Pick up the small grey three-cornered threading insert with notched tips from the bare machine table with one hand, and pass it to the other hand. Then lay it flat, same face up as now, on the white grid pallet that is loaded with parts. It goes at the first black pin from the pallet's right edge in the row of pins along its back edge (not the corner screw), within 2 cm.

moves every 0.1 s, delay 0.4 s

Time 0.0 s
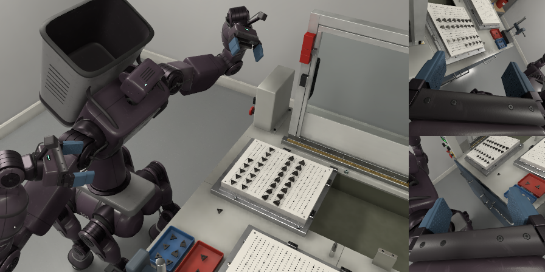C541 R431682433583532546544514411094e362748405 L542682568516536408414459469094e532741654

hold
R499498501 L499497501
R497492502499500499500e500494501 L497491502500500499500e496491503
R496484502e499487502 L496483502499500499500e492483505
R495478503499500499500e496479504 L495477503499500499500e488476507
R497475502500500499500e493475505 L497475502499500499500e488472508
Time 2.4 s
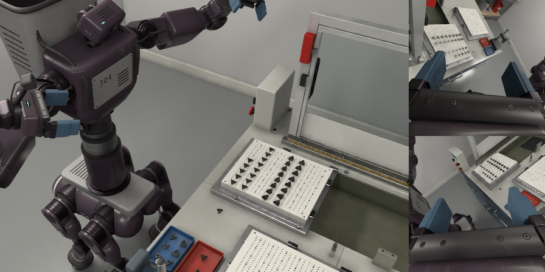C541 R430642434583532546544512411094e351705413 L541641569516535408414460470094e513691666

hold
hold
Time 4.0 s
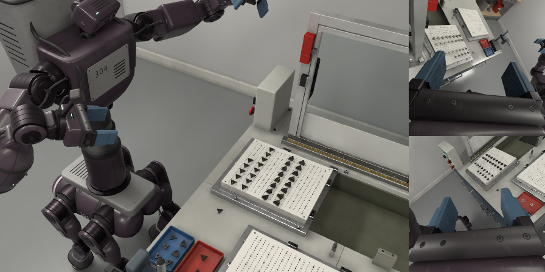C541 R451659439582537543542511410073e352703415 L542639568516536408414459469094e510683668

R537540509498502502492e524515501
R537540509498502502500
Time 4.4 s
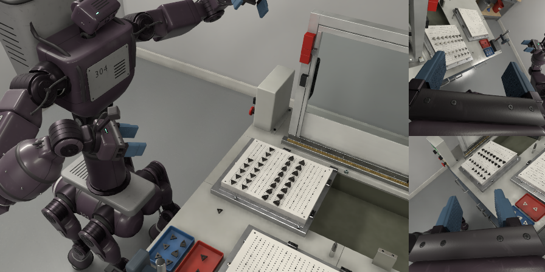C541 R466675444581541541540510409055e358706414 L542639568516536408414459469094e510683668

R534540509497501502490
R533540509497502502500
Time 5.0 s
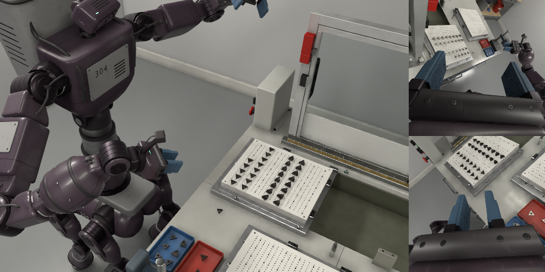C541 R487699449581546537538507408028e374717417 L542639568516536408414459469094e510683668

R525535506498502502500
R523533506498501502500
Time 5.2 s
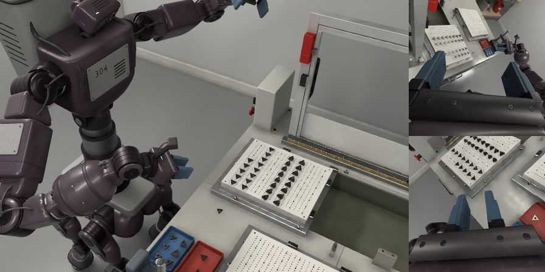C541 R493707452580548535537506407028e379721419 L542639568516536408414459469094e510683668

R521531505498501502500
R518529504498501502500
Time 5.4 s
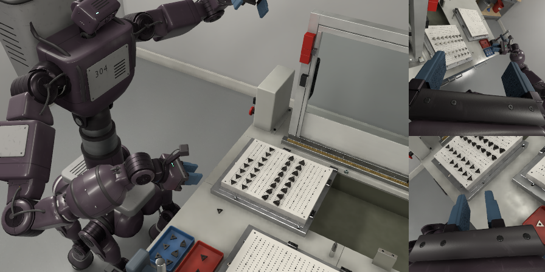C541 R501718454580550534537505407028e384724421 L542639568516536408414459469094e510683668

R515527504498502502500
R512525504498502502500
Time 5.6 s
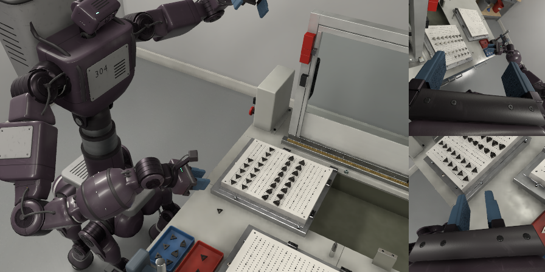C541 R507725455579551532536504407028e388728424 L542639568516536408414459469094e510683668

R509522503498501501500
R506516501498501501500
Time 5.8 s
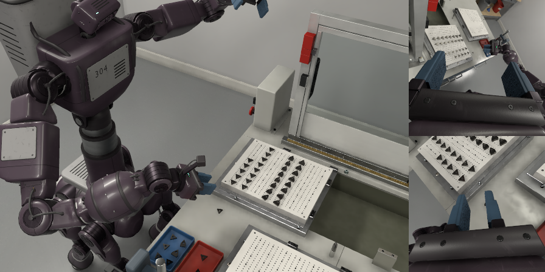C541 R511732456579553531535503406028e392730426 L542639568516536408414459469094e510683668

R503512500498501501500
R502507501499500501500
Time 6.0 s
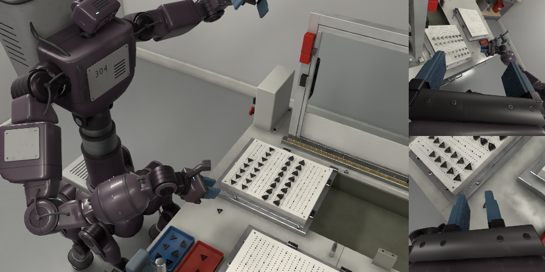C541 R513736457579554530534502406028e394732428 L542639568516536408414459469094e510683668

R501505500
hold
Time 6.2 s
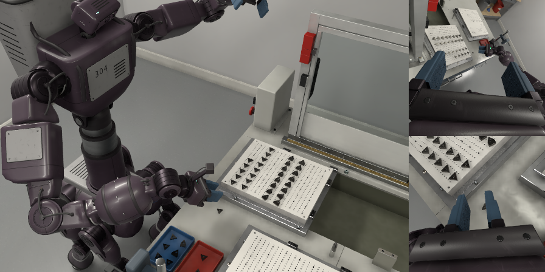C541 R516742458578556528533501406028e396734430 L542639568516536408414459469094e510683668

hold
hold
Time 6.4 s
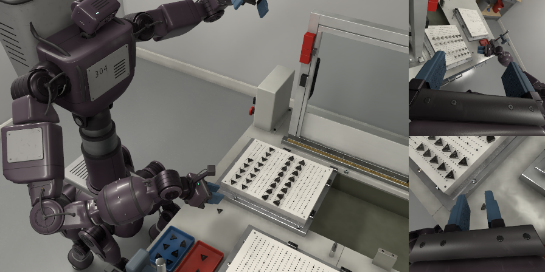C541 R516744458578557527533500406028e396735431 L542639568516536408414459469094e510683668

R501503500
R504508500500501500500
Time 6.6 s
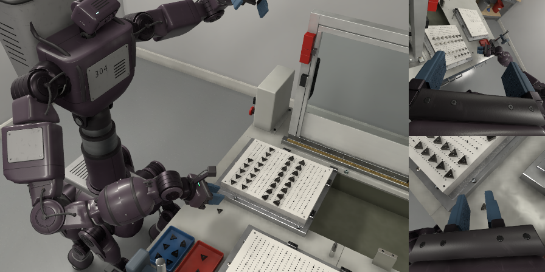C541 R516745458578557527533500406028e397735431 L542639568516536408414459469094e510683668

R506515499
R507520499499501500500
R505522499499502501500
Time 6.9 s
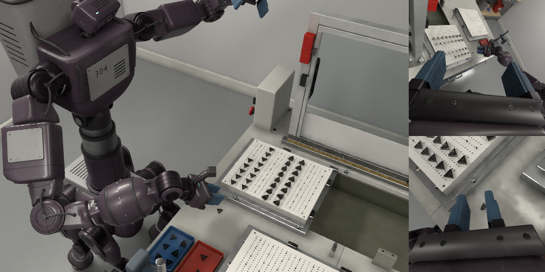C541 R516745458578557527533500406028e397735431 L542639568516536408414459469094e510683668

R503520500
R501514499500501500500
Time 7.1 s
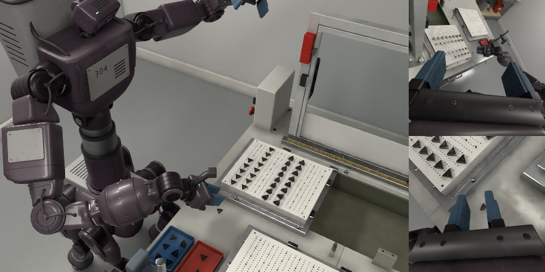C541 R517746458578557527533500406028e397735432 L542639568516536408414459469094e510683668

R501509499
R500504500
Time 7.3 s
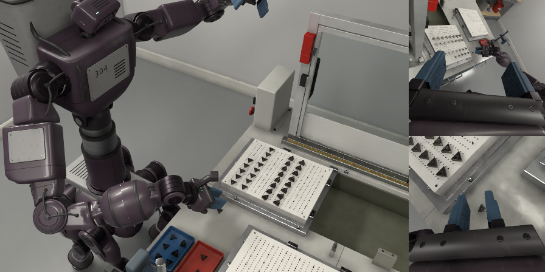C541 R518750457578557526532500405028e398737433 L542639568516536408414459469094e510683668

hold
hold
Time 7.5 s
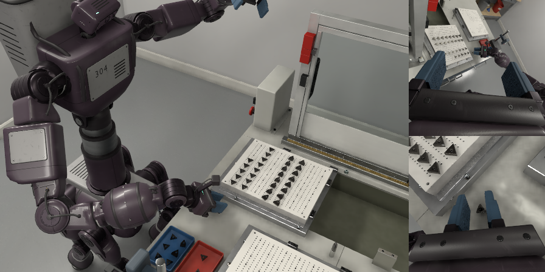C541 R519754457578558525531500405028e398738435 L542639568516536408414459469094e510683668

hold
R500501500
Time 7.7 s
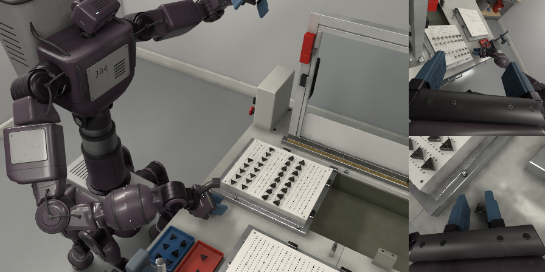C541 R519757457578557525531499405028e398739435 L542639568516536408414459469094e510683668

hold
R501502500
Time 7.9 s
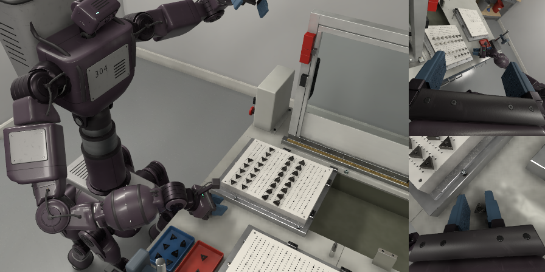C541 R519757457578557525531499405028e398739435 L542639568516536408414459469094e510683668

R501502500
R500502500
R500502500
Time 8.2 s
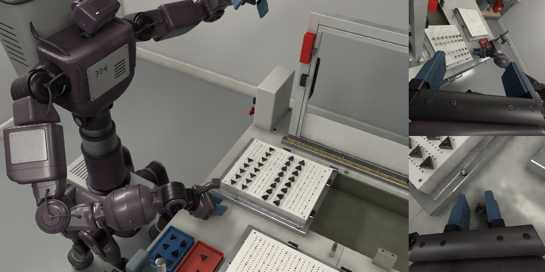C541 R519757457578557525531499405028e398739435 L542639568516536408414459469094e510683668

R500503500
R500503500
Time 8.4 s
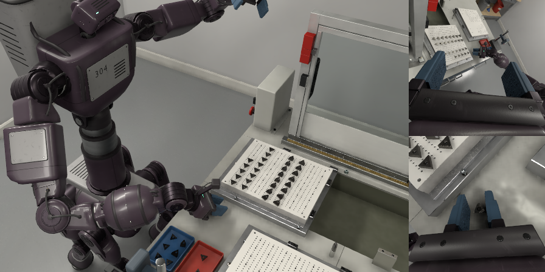C541 R519758457578557525531499405028e398739436 L542639568516536408414459469094e510683668

R500500500
hold
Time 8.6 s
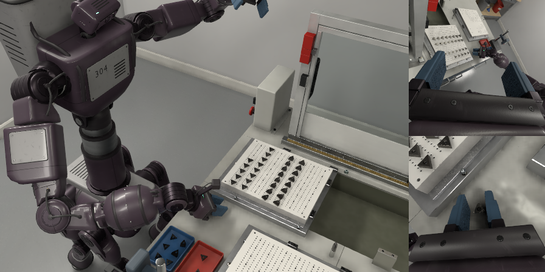C541 R519758457578557525531499405028e398739436 L542639568516536408414459469094e510683668

hold
hold
hold
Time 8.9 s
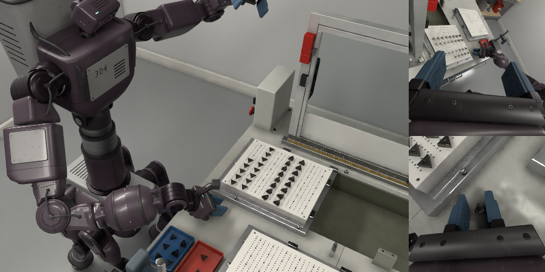C541 R519758457578557525531499405028e398739436 L542639568516536408414459469094e510683668

hold
R500500500500500500493
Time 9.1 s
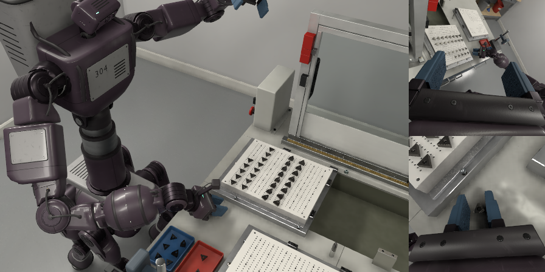C541 R519758457578557525531499405028e398739436 L542639568516536408414459469094e510683668

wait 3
R500500500500500500493
hold
hold
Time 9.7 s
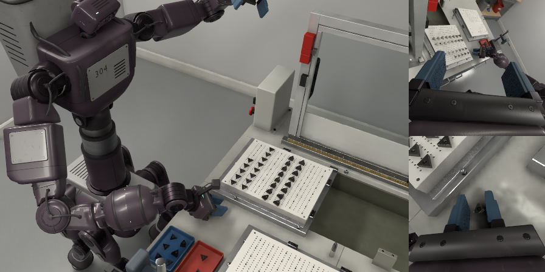C541 R519758457578557525531499405028e398739436 L542639568516536408414459469094e510683668

hold
R500498500500500500493 L499502497
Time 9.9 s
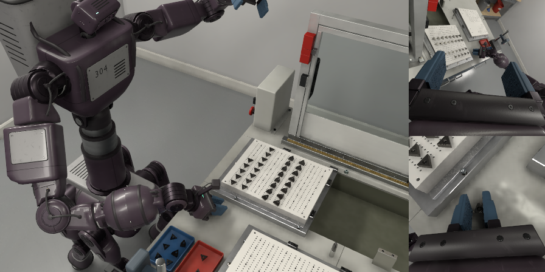C541 R519758457578557525531499405021e398739436 L542639568516536408414459469094e510683668

R500495500 L499505492500501501500
R500490499 L498509485501501503500
R500486500 L497514477501502505490
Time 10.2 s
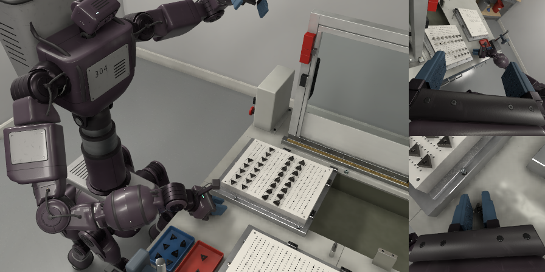C541 R519758457578557525531499405019e398739436 L542639568516536408414459469094e510683668

R500480500 L496519468501502506500
R500477500501500499500 L495523461501503507477
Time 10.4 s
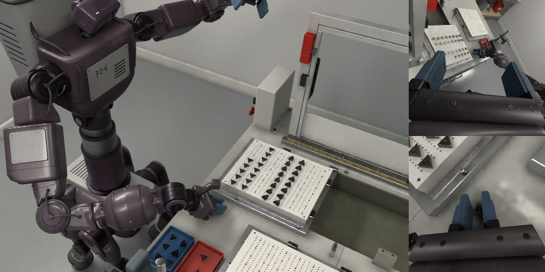C541 R519758457578557525531499405018e398739436 L542640567516536408414459469094e510683668

R500475500501499498500 L495526457502503507500
R499476500501498496500 L495527454502503507477
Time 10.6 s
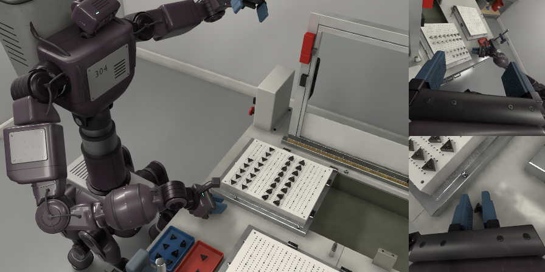C541 R519756457578558525531499405018e398739435 L542641565515536408415457469094e511683667

R499476499502498495500 L495527453502503507500
R499477500503498495500 L495528452502503508486
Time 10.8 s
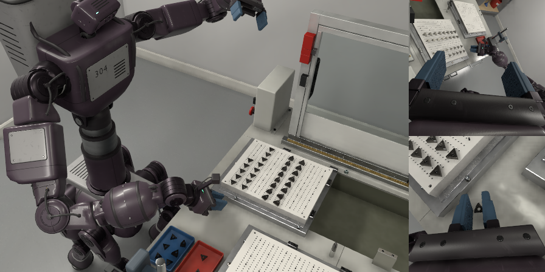C541 R519752457578557525530499405018e398738434 L541645558512538408416454470094e513682664

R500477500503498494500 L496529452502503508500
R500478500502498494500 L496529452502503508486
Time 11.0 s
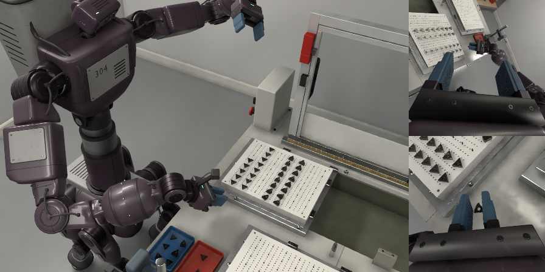C541 R519745457579556526531500405018e399736433 L540652547507540409419449472064e517682660

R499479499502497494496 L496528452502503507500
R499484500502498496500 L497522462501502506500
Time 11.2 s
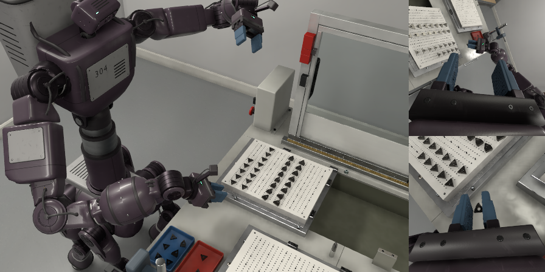C541 R519742457580553527532500405018e398735432 L540656539503541409420446473057e522684653

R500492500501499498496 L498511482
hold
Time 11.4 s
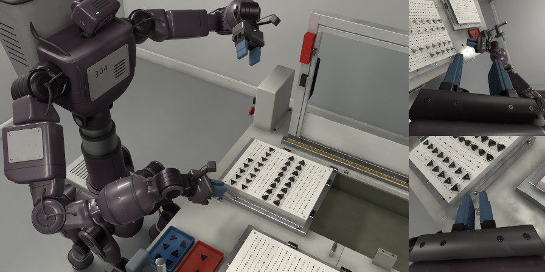C541 R519735457582548530534501406012e398734431 L539664526497543410424440474037e526687644

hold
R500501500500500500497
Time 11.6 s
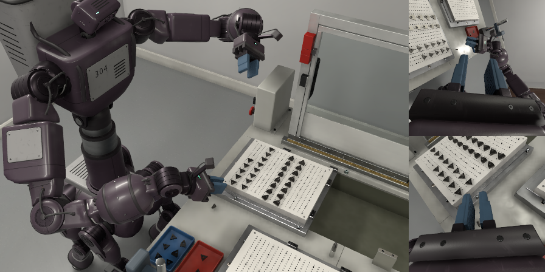C541 R519731457584544532536501407012e398733430 L538670516493544410427437475030e529690635

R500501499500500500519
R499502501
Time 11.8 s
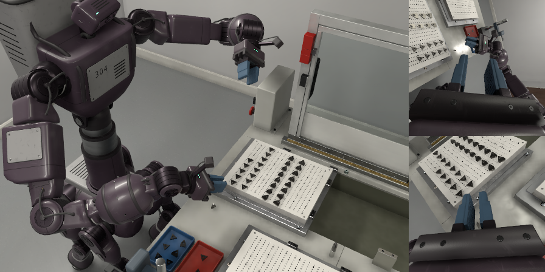C541 R519730457584543533536501407006e398733430 L538671514492544410428436475030e530692631

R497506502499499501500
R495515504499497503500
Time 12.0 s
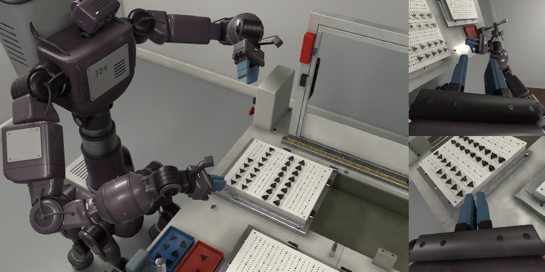C541 R519730457584543533536501407005e398733430 L538671514492543410428436475030e530692631

R494522505498496505500
R493528507497495506500
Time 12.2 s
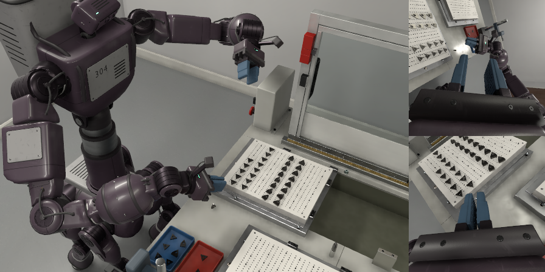C541 R519730457584543533536501407005e397733430 L538671514492543410428436475030e530692631

R493532507496494507500
R495533505496493508500
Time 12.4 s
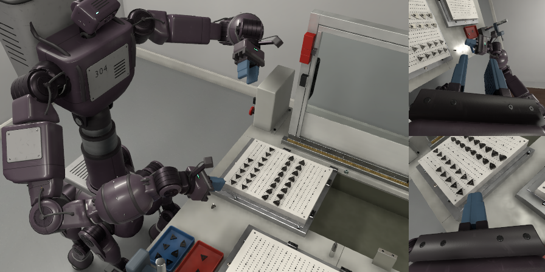C541 R518732458583544534537500407001e397733430 L538671514492543410428436475030e530692631

R497531503496493508500
R499526502496494507500
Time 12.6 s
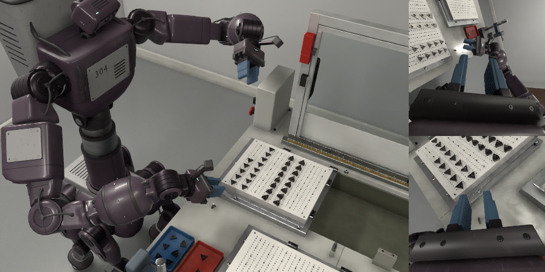C541 R517737459580548536540500409024e396733430 L538671514492543410428436475030e530692631

R500520502496495506500
R500512501498496505500
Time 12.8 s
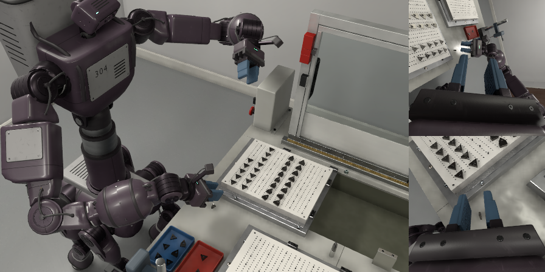C541 R515744460576554538545500411024e396734430 L538671514492543410428436475030e530692631

R500508500499498503500
R500504500499499501500
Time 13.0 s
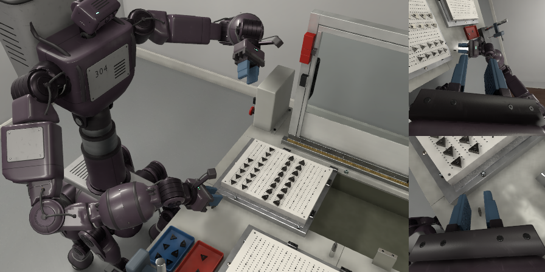C541 R515751461570559540549500413024e397733430 L538671514492543410428436475030e530692631

hold
hold
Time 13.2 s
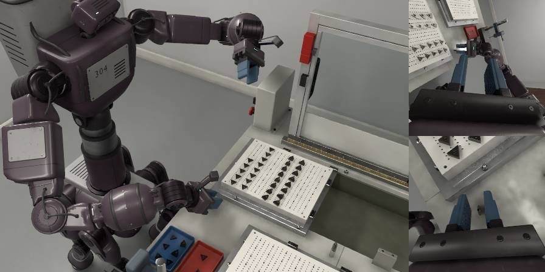C541 R515754461567563540552500415024e398733430 L538671514492543410428436475030e530692631

hold
R500501501500500500476
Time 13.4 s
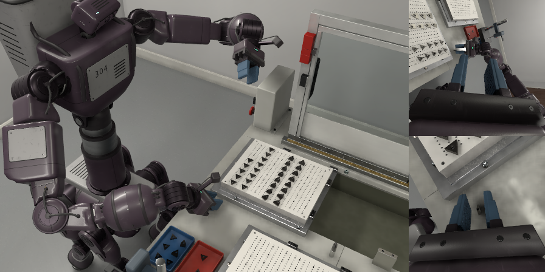C541 R515756461565564541553500415024e399732430 L538671514492543410428436475030e530692631

hold
hold
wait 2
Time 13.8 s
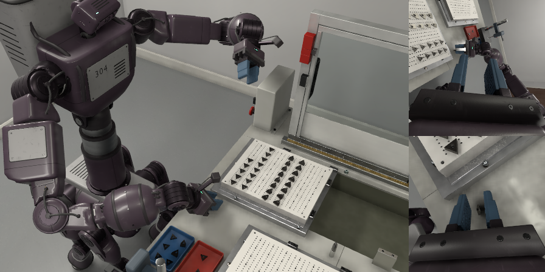C541 R515756461565564541553500415024e399732430 L538671514492543410428436475030e530692631

hold
hold
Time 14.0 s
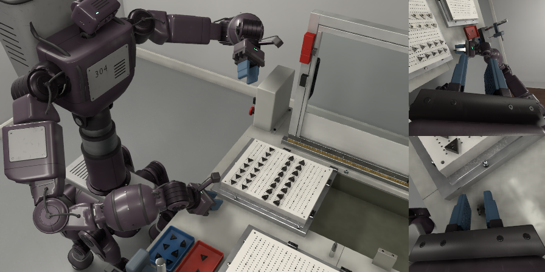C541 R515756462565564541553500415019e399732430 L538671514492543410428436475030e530692631

hold
R500497500 L499502497501500501500
